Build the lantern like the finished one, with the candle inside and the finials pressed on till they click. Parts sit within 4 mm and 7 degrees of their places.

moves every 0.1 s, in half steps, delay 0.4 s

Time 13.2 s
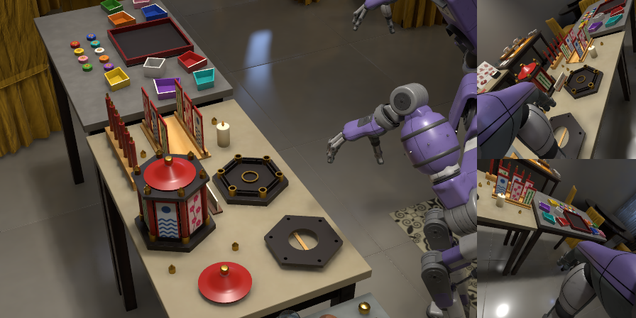C538 R602765765500600500403500525096t515488623i521606624m504606625r487607622e687750787 L567764594500600500597500475096t515512623i521394624m504394625r487393622e625765544

hold
R500496500 L500496500
R500484500e497492500 L500484500e501484499
R500468500e494482500 L500468500e503468500
R501454499e487478502 L501454499e504454498
R500446500500500500500e475484501 L501446499501500501500e506444497
R500442500501500501500e469486502 L501444501e507438495
R500454500e482480500 L500454500e506450497
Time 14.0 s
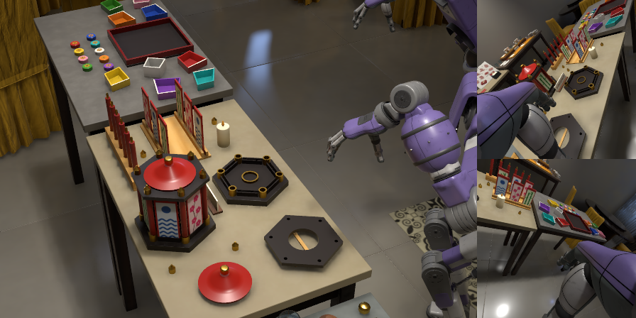C538 R602761765500600500403500525096t515488623i521606624m504606625r487607622e686748788 L567760594500600500597500475096t515512623i521394624m504394625r487393622e625761544

R500456500e490470499 L500456500e504452498
R500462500e497468497 L500462500e504458498
R500458500e496466499 L500458500499500501500e507452498
R500456500e496464499 L500454500e507448498
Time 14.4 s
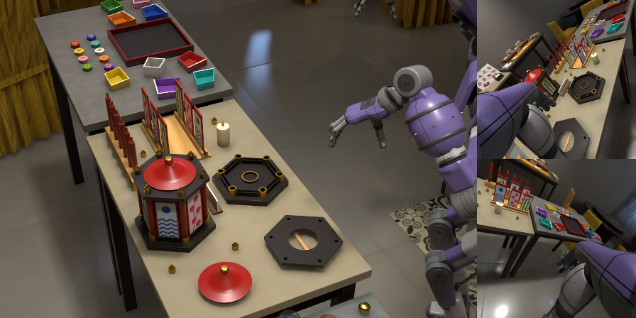C538 R602749764499600500403499525096t515488623i521606624m504606625r487607622e681744788 L567749594499600501597501475096t515512623i521394624m504394625r487393622e626749543

R500458500e497464497 L500458500e507450498
R500464500e503462497 L500464500e507454498
R497474500e506464497 L499474501500500497500e507464498
R497488500499500499500e508476497 Le504478501
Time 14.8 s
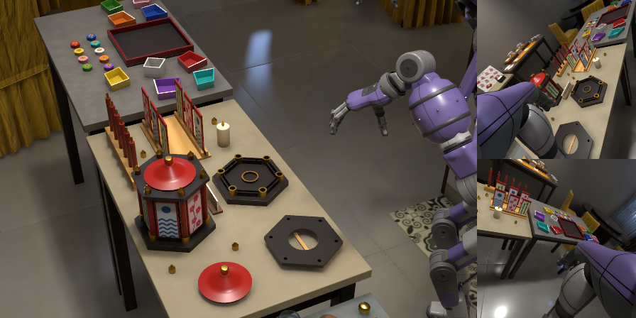C538 R602741764499600500403499525096t515488623i521606624m504606625r487607622e680739787 L567741594499600500597501475096t515512623i521394624m504394625r487393622e627742543

Re504490498 L497498500
R500504500
hold
hold
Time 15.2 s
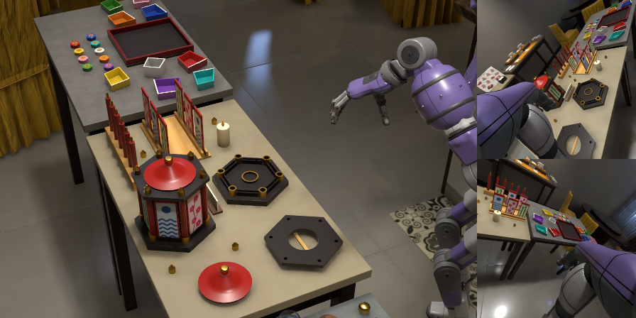C538 R602734765500600500403500525096t515488623i521606624m504606625r487607622e680730787 L567734594500600500597500475096t515512623i521394624m504394625r487393622e629731542

hold
B502499502
B508496509
B517491517
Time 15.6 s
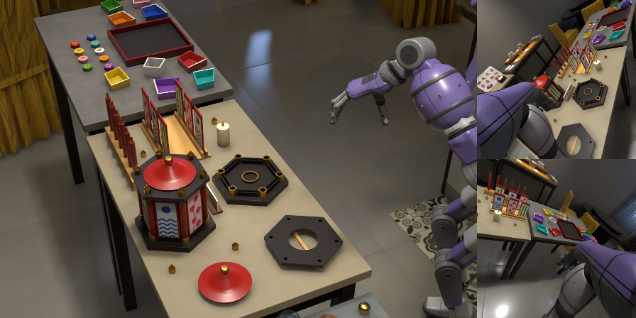C538 R602735765500600500403500525096t515488623i521606624m504606625r487607622e681730787 L567735594500600500597500475096t515512623i521394624m504394625r487393622e629731543

B526487526
B535483535
B543480542
B548477547
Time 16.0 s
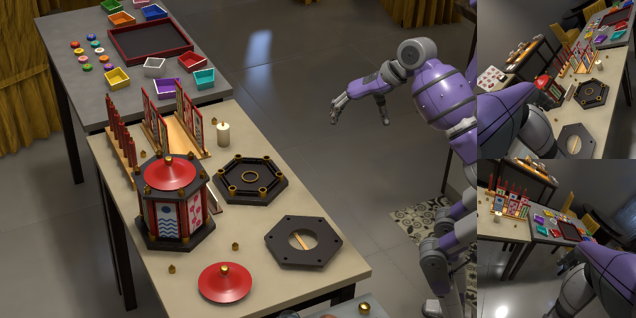C538 R598735764500600500403500522096t515488623i521606624m504606625r487607622e675730789 L566734593500600500597500478096t515512623i521394624m504394625r487393622e629731544

B553475553
B558473558
B563471562
B564471563
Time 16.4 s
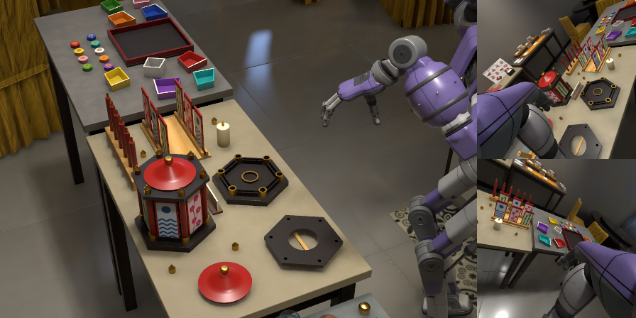C538 R570735766500600500401500511096t515488623i521606624m504606625r487607622e645730799 L559734592500600500599500489096t515512623i521394624m504394625r487393622e628732550

B564471563
B562472562
B561472561
B557474557
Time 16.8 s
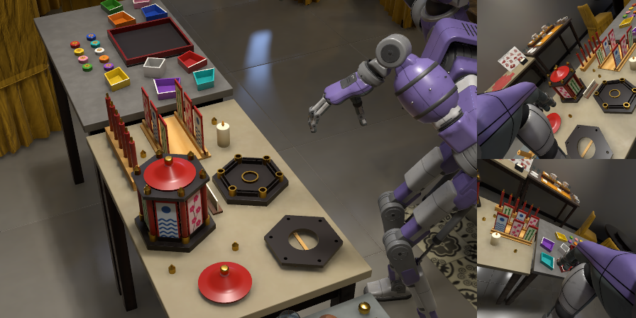C538 R530735762500600500400500493096t515488623i521606624m504606625r487607622e597730807 L550734589500600500600500507096t515512623i521394624m504394625r487393622e625732559

B553475552
B548477548
B542480542
L503500500 B534484535
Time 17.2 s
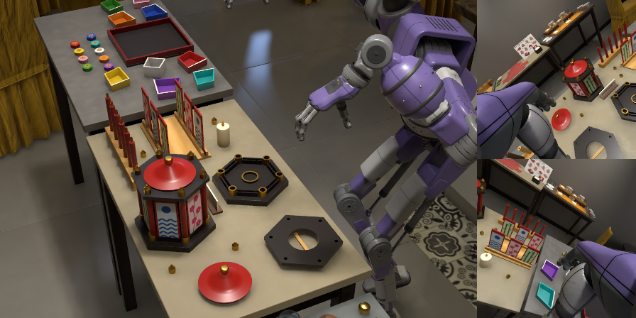C538 R495735751500600500403500477096t515488623i521606624m504606625r487607622e560730807 L543734584500600500597500523096t515512623i521394624m504394625r487393622e622732566

B525488525
B516492517
B508495509
hold
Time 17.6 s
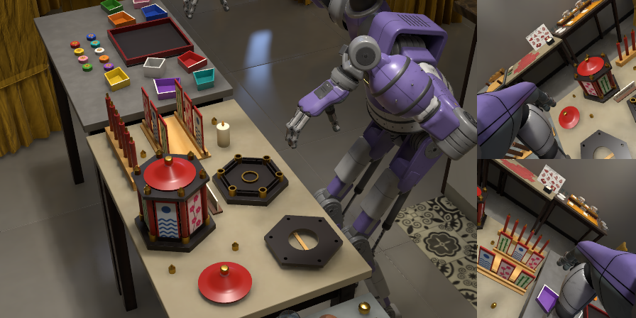C538 R464735737500600500407500463096t515488623i521606624m504606625r487607622e516730801 L536734578500600500593500537096t515512623i521394624m504394625r487393622e618731573

hold
hold
hold
hold
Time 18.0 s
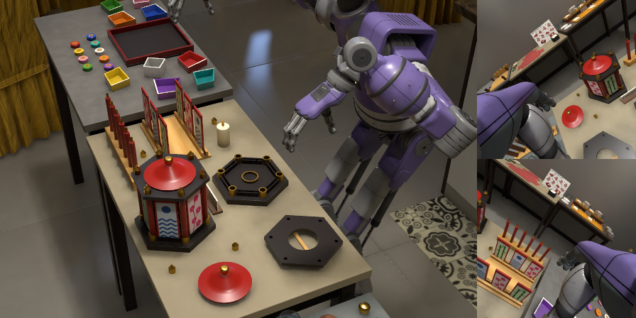C538 R459735733500600500408500460096t515488623i521606624m504606625r487607622e507730799 L535735577500600500592500540096t515512623i521394624m504394625r487393622e617731574

hold
hold
hold
hold
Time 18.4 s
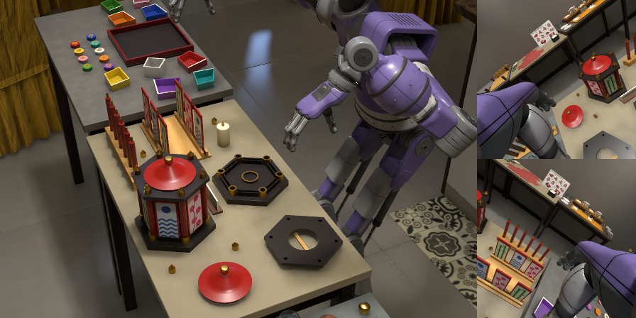C538 R459735733500600500408500460096t515488623i521606624m504606625r487607622e508730799 L536734577500600500592500540096t515512623i521394624m504394625r487393622e617731574

Ri501500500r500487501
Ri502500500m501500500r500460494
Ri502500500m502500500r502439468
Rm502500500r503450451
Rr503477454
Rr501496475
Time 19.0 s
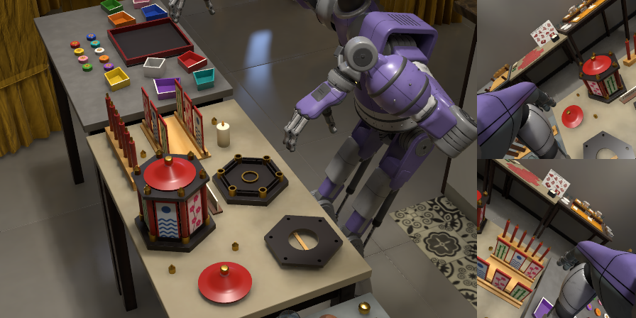C538 R459735733500600500408500460096t515488623i522605624m504606625r487598622e508730799 L536734577500600500592500540096t515512623i521394624m504394625r487393622e617731574

hold
Rt500501500i500497501m500499500r500500497
R504512493500496500500t500506501i500490501m500493500r500500499 L500504500500506500500
R509526481500492500500t500512501i500486501m500488500 L499510499500512500500
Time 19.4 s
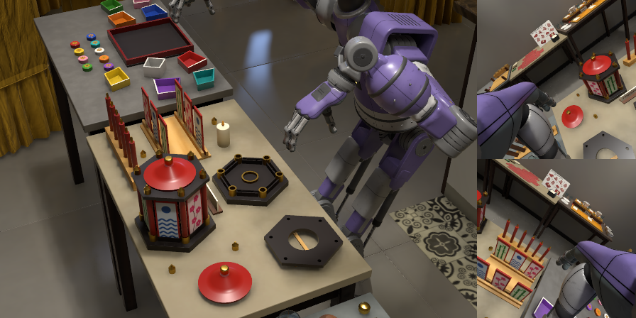C538 R459735733500600500408500460096t515488623i523606624m506606625r490540576e508730799 L536734577500600500592500540096t515512623i521394624m504394625r487393622e617731574

R517548467500484500500t500515501i501488500m500488500 L496516499500520500500
R524566452500476500500t500513500i501489500m500488500 L494522497500530500500
R528576448500474500500t500506500i500496500m500489500 L493526496500536500500
R528580445500472500500t500505500i500496500m500495500 L493526496500536500500
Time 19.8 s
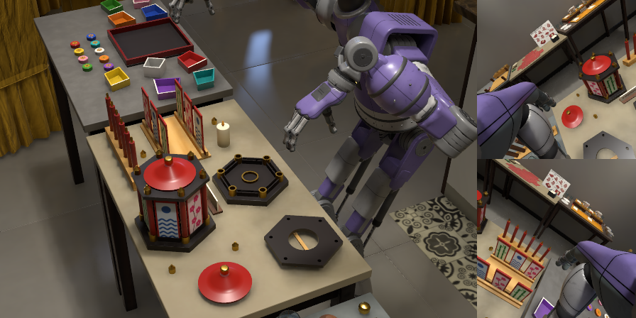C538 R460737732500600500409500458093t515492624i523598626m506602625r490540566e508730799 L536735577500600500593500537096t515512623i521394624m504394625r487393622e616733574

R528580442500472500500i499500500m501500500 L494526497500536500500
R528584442500472500500t500509500i500497500m500499500r500500499 L494526497500536500500
R530582443499472499500t500501500i500500499m500499500r500501500 L493526496500536500500
R530580443499472499500t500508500i500495500m500494500r500500499 L494528497500536500500
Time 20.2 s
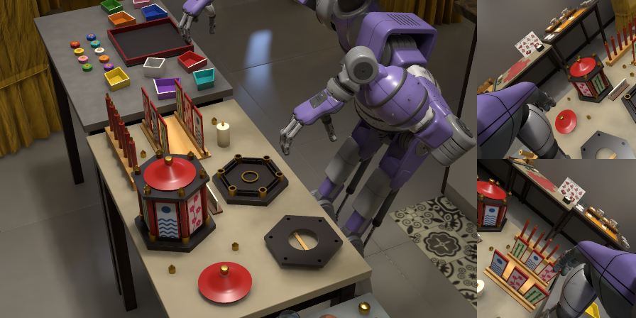C538 R465751722500600500417500444066t515506624i524586626m506587625r490540566e510734800 L534740576500600500599500516096t515512623i521394624m504394625r487393622e614740575

R530582443499472501500t500497500i501500500m500499500r500500501 L494528497500538500500
R528582442499472501500i500501500 L493526496500538500500
R531582442500472500500i500502500 L493526496500536500500
R528580445500474500500 L494526497500536500500
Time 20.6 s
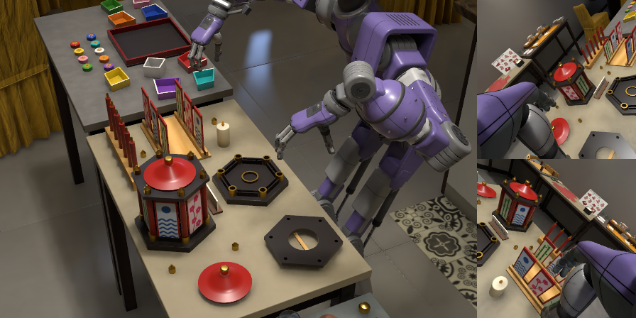C538 R471768710500600500431500428059t515511624i524584625m506586625r490540566e508745795 L533745576500600500599500489096t515512623i521394624m504394625r487393622e613744576

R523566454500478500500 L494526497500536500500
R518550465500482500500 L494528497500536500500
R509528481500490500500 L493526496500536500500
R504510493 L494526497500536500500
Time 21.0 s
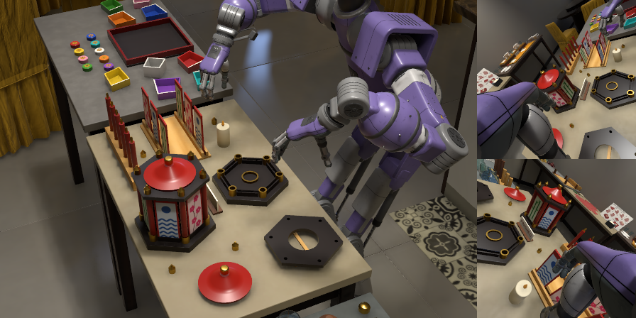C538 R477784699500600500445500416060t515510624i524584625m506585625r490540566e507755790 L532750575500600500594500465096t515512623i521394624m504394625r487393622e612745576

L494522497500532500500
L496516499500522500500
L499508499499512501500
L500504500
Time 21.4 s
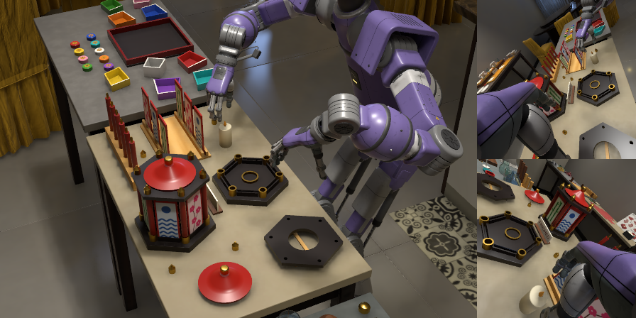C538 R481795692500600500457500410061t515509624i524585625m506585625r490540567e508763784 L530757574500600500579500439096t515512623i521394624m504394625r487393622e607746575

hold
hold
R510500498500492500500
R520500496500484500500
